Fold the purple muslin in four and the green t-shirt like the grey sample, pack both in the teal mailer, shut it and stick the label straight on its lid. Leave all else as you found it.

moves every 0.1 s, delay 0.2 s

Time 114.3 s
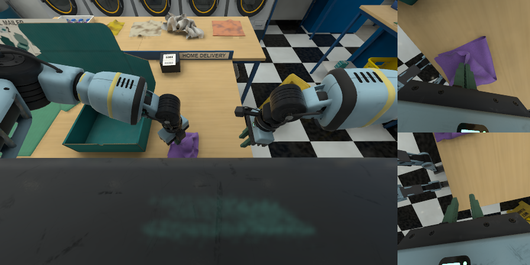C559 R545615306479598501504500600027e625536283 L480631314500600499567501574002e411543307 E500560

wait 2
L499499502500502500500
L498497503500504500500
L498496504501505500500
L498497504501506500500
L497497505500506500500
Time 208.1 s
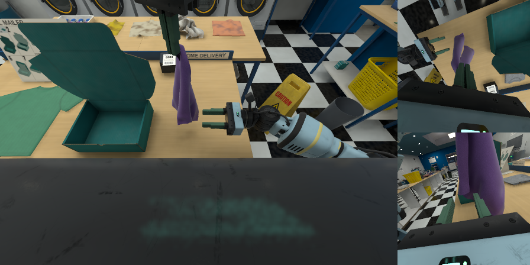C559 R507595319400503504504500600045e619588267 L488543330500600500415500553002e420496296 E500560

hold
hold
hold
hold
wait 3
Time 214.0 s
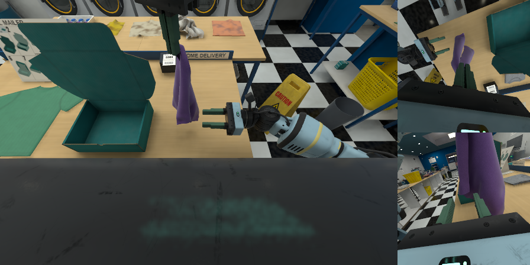C559 R507595319400503504504500600045e619588267 L488543330500600500415500553002e420496296 E500560

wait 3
R499499499499500500503
R497499499
R497499499500500499504
R496499499
R495498499
R493499498
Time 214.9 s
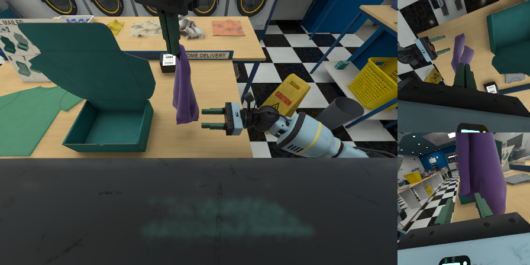C559 R506595319400504504504500600049e619587268 L488543330500600500415500553002e420496296 E500560

R492499499
R491500500
R489500500500500500503
R488500500
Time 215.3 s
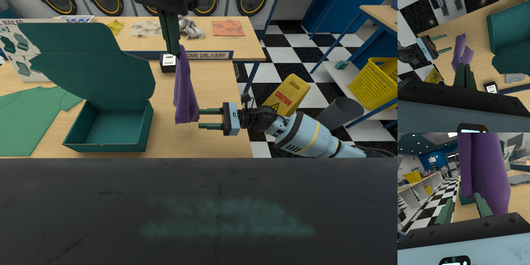C559 R503594318400504504504501600049e618588269 L488543330500600500415500553002e420496296 E500560

R487500500
R487500500
R488499500
R490500501
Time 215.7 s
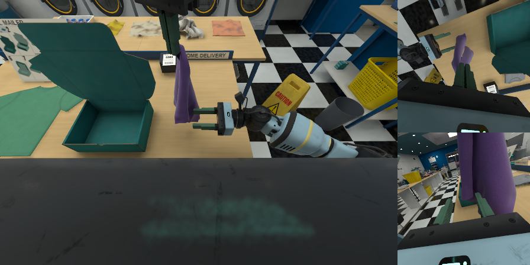C559 R498594318400503503503501600052e615589272 L488543330500600500415500553002e420496296 E500560

R491500501
R491500500
R493500500
hold
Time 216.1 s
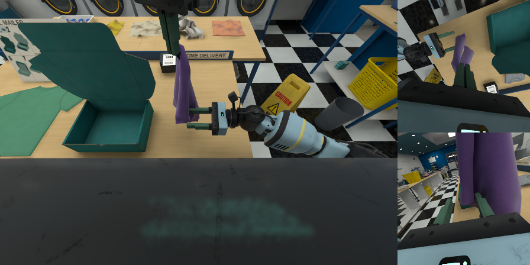C559 R493594319400503504504501600052e611589275 L488543330500600500415500553002e420496296 E500560

R499500500
hold
hold
hold
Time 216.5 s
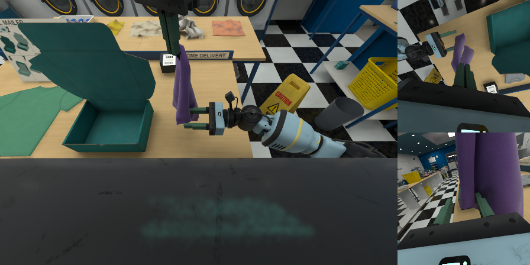C559 R491594319400504504504501600052e610589275 L488543330500600500415500553002e420496296 E500560

hold
hold
hold
hold
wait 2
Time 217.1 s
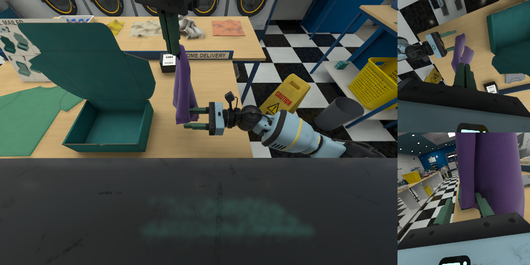C559 R491594319400504504504501600052e610589275 L488543330500600500415500553002e420496296 E500560

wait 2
R499500500500500500495
R498500501500500500490
R497500502
R498500502501500500500
hold
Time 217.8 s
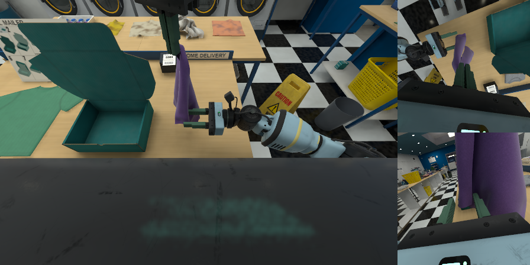C559 R491594319400503504504501600042e610589276 L488543330500600500415500553002e420496296 E500560

R500500501
hold
hold
hold
hold
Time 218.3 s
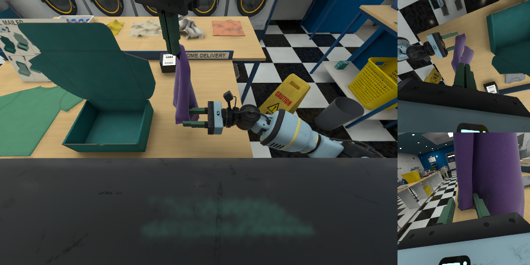C559 R490594320400503504504500600042e609590276 L488543330500600500415500553002e420496296 E500560

hold
hold
R500500500500500500493
hold
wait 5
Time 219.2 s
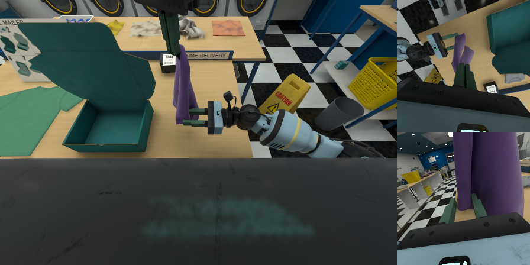C559 R490594320400503504504500600035e609590276 L488543330500600500415500553002e420496296 E500560

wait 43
R500500500500500500490
R500500500500500500490
hold
hold
